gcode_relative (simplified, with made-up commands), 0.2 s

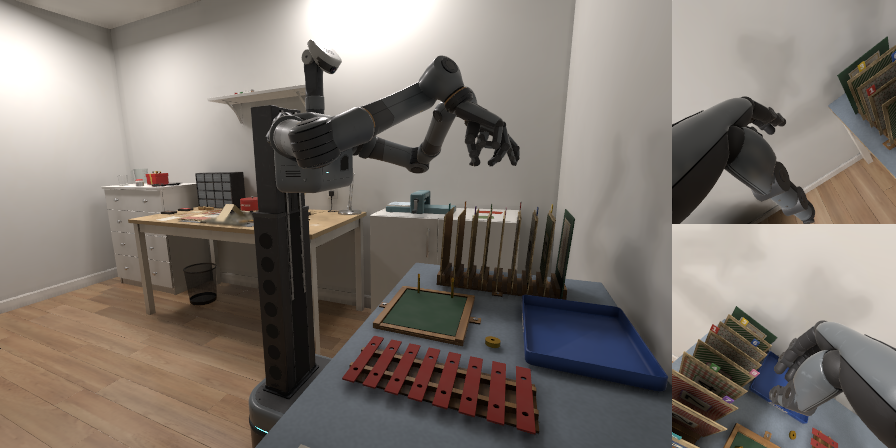R 597 -156 331, -1 0 -100, 100 1 -1, 16, tips 17 31 124, 25 63 125, 6 63 124, -13 40 67. L 598 155 319, 0 0 -100, -100 0 0, 96, tips 17 13 122, 29 -106 123, 6 -107 125, -18 -107 121. Base. Camera 668 -1051 348, -46 87 -19, 89 46 -3

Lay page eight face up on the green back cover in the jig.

T1 G91 G1 X17.3 Y34.6 Z4.4 A0.0 B0.0 C0.0 S16.2
